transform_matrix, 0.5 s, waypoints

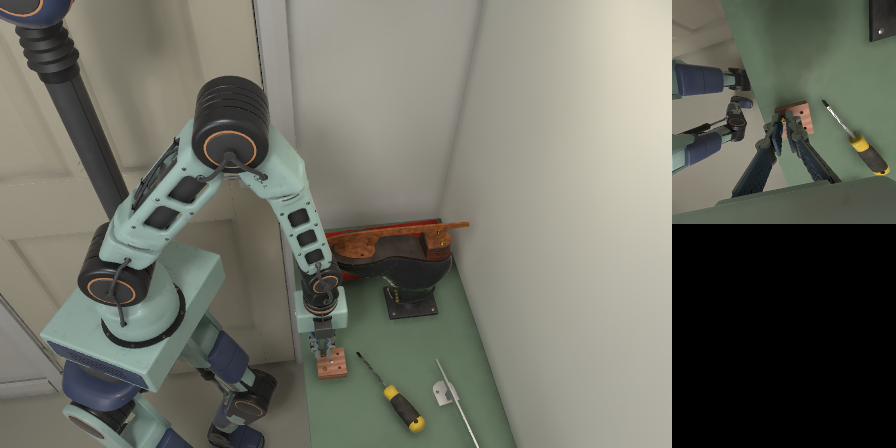R 324 133 833, 1 0 -100, 89 46 0, 8. Base. Camera 542 -382 1891, -22 61 -76, 94 34 0
matrix: -0.460 0.888 0.007 0.324 0.888 0.460 -0.004 0.133 -0.006 0.004 -1.000 0.833; gripper: 0.008
base: 0.000 0.000 0.000

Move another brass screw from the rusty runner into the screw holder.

matrix: -0.460 0.888 0.007 0.324 0.888 0.460 -0.004 0.133 -0.006 0.004 -1.000 0.825; gripper: 0.007
